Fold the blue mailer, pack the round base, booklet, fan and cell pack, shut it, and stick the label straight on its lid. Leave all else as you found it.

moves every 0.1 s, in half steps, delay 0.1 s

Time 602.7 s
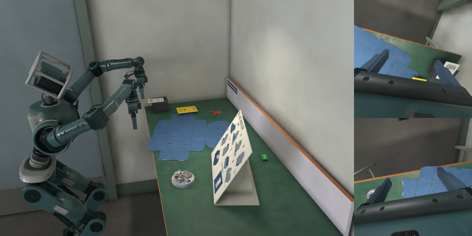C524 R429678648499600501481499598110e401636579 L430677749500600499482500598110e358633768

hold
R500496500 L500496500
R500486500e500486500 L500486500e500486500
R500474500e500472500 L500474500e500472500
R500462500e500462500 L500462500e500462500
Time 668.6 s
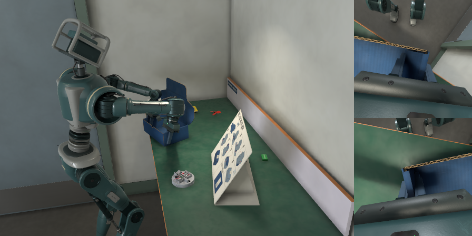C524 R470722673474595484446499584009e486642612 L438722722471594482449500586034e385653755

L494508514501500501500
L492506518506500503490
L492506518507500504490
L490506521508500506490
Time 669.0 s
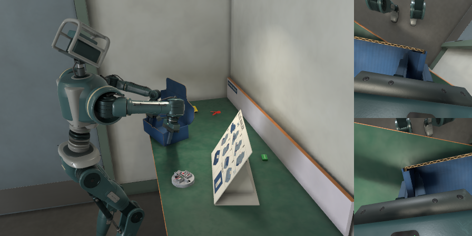C524 R470722673474595484446499584009e486642612 L437722723471594482449501586022e384653755

L491504520508500506490
L494504514508500503492
L494504511506500503494
L496504510506502503495
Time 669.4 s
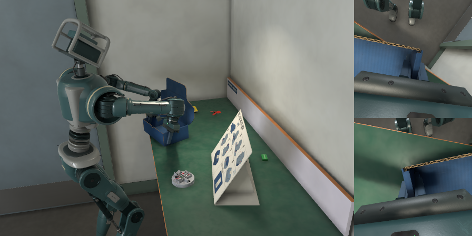C524 R470722673473595484446499584009e486642612 L436722724470594483448500586009e383653756

L496504510506502503495
L496504510506502503495
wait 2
L494514508506504503508
L494526508507504504500e507500496
L491534508507502504508
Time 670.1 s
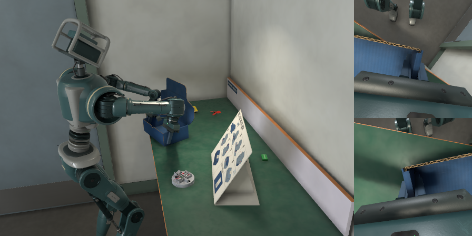C524 R470722673473595484446499584009e486642612 L436722724471594483448499586010e383653756

L490540510507502507508
L488540508
L487538507503504511500
L486538505500504514508
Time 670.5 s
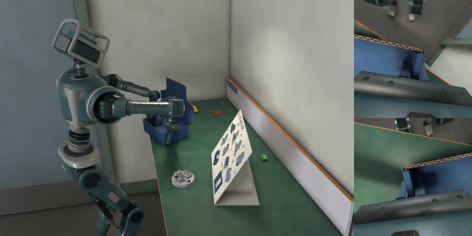C524 R470722673473595484446499584009e486642612 L437724725474595486448498585011e383653756

hold
hold
L484532504
L486520502494504514500
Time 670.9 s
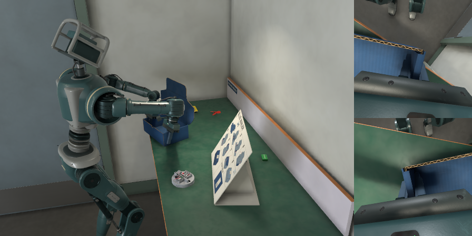C524 R470722673473595484446499584009e486642612 L437724725475596487448498585011e383653756

L487508501488504511500
L487506501
hold
hold
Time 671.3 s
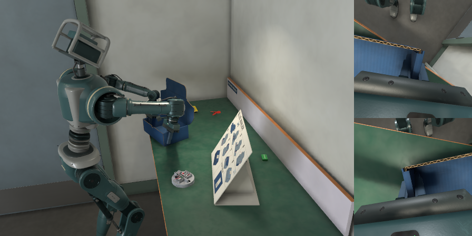C524 R470722673473595484447499584009e486642612 L437723724475595484449501586010e382653756

hold
R499506496497496500505 L490506504497502508505
R501502499 L494502506
R515502510 L507502516497500508505
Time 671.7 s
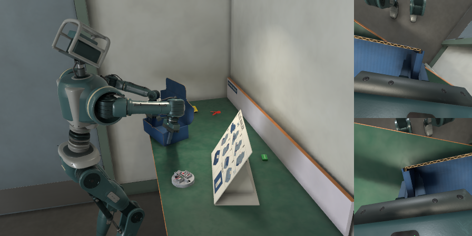C524 R470722673474595484447499585009e486642612 L437723724474595484449501586010e382653756

R535502525499492501500 L522500529497498508500
R549502534497492500500 L532502536
R551504534499492499500 L536502538498496507500
R551506534499494499500 L534504536
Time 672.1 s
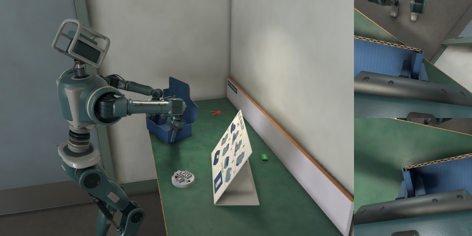C524 R476721678473595483444499583009e485643617 L442723729473595482447501585009e385653755

R549504531497494497517 L532504533498498504517
R532506519 L519504523
R514506506
R503502500500498500500 L499502501498500504500
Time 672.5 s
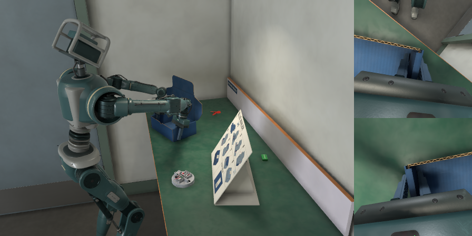C524 R484722684474595482442500581026e482645624 L448723735473595482446501584025e390653751

R501496501500500500524 L500498500500500503524
R506468506506504492500e510470488 L508470506504500493500
R508434512512508483500 L515436510510500482500
R510420513515508478500 L518418510515500475500e471450533
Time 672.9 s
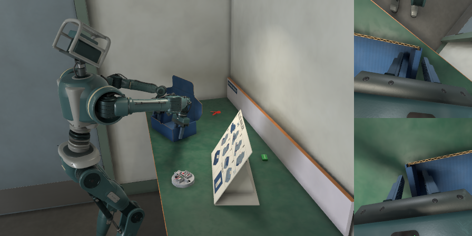C524 R485717684478596485443500582049e483642623 L449718736477596485445500584049e390651752

R510424510516504476500 L514422509518500475500
R512426510518502475500 L514426509518500475500
R511430509516500476500 L511432506515500475500
R506456506510500485500 L507456504509500483500
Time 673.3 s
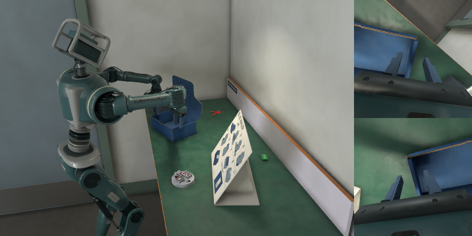C524 R487701687496600497446500584051e486631615 L452702738495600497446500584050e384642758

hold
hold
hold
L502486534501500499500
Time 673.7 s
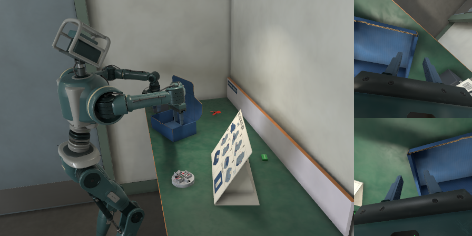C524 R488697687500600500446500584051e487627613 L453698738500600500446500584050e381639760

L505470572503498497500
L508462589503498497500
L508464586502498496500
L508464586502498496500e491474505
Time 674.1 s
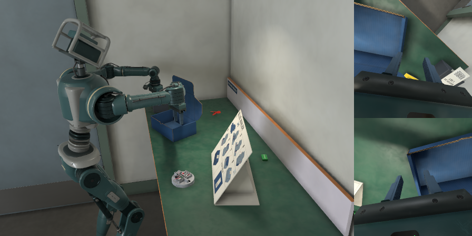C524 R488697687500600500446500584051e487627613 L454692752502600501445500583050e379637761

L506464588503498497500
L508464586504498496500
L508464586504498496500
L506464588504498496500
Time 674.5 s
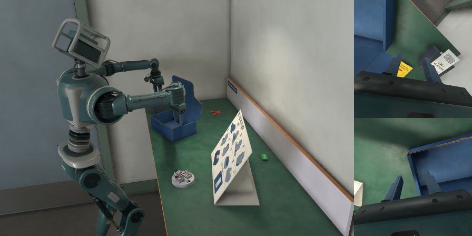C524 R488697687500600500446500584051e487627613 L456684771505600503443501582050e378632762

L505468581
L503480550503500497500
L502492517
hold
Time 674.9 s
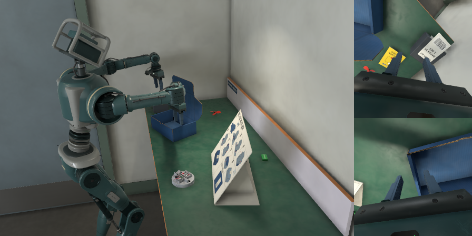C524 R488697687500600500446500584051e487627613 L457679785507600504443500582050e381629760

hold
L500502500
B501502498
B502506493
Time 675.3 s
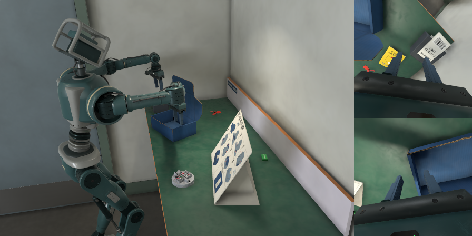C524 R488697687500600500446500584051e487627613 L457679785507600505443500582050e381629761

R500500500 B502512487
B503517481
B504522476
B506525471
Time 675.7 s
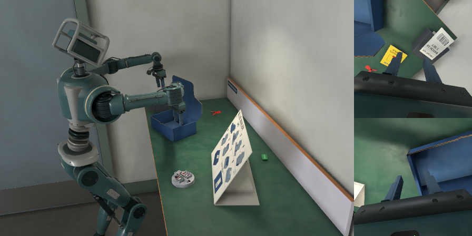C524 R487697687500600500450500586051e484627613 L461679786507600505447500585050e384629764

B507529468
B507532464
B508534461
B508536459
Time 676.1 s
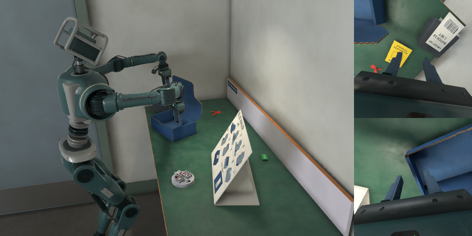C524 R487697687500600500458500591051e477627614 L471679788508600504455500590050e391629774

B509537459
B509537459
B509537458
B508535459
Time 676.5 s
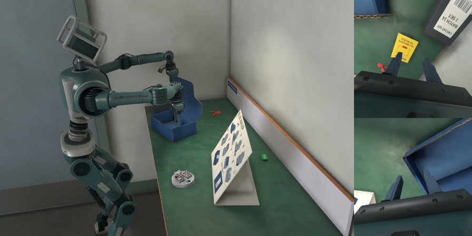C524 R487697687500600500470500595051e468627616 L483679790508600503467500594050e402629785

B507534462
B507532464
B507529467
B506525471
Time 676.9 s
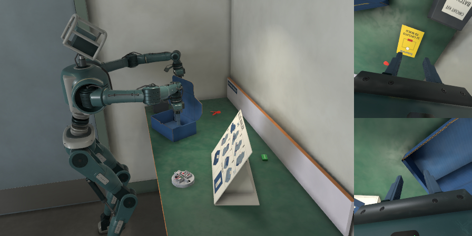C524 R486697687500600500481500598051e459627618 L494679789508600502478500597050e414629794

B505522476
B503517481
B502513486
B501508491
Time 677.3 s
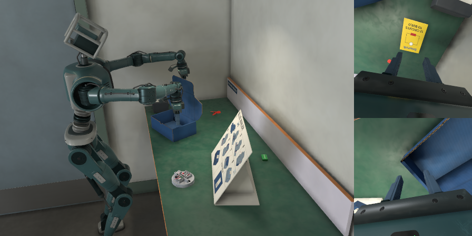C524 R486697687500600500488500599051e454627621 L501679789508600501484500599050e422629799

hold
hold
R500500492500502500540
R500504456499512499540
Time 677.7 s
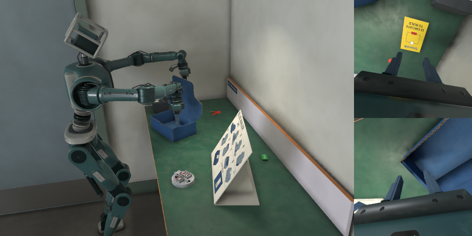C524 R486697687500600500489500599051e452627621 L502679788509600501485500599050e424629800

R499506418499524496540
R500508395497530494540
R500508395499530496532e464496421
R501508397499530496500e461496427
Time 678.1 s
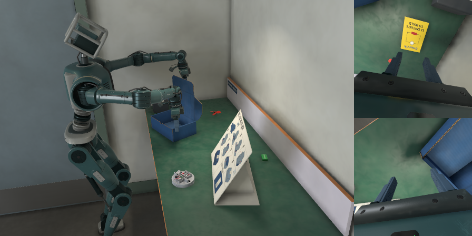C524 R486699669503600498506501600086e448628609 L502679788509600501485500599050e423629800

R501506397497530494500e458494432
R500508392497530494500
R500506395497530494500
R500508395496530496500
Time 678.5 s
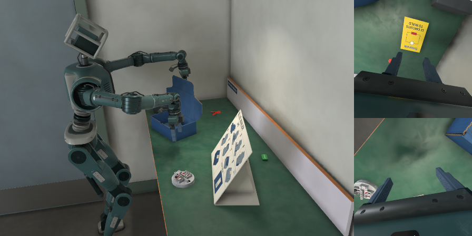C524 R486700647506600496528502596105e439627594 L502679788509600501485500599050e423630800

R500508395497532497500
R500508395499532496500
R500508395497530494500e453502459
R501508397496528496500e451498463
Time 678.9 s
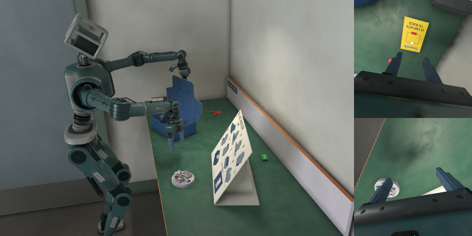C524 R486702625508599493550502587105e427629582 L502679788509600501485500599050e423630800

R500508395496530496500e456502468
R500508395497530494500e457506472
R500506395497530494500
R500508395497530494500
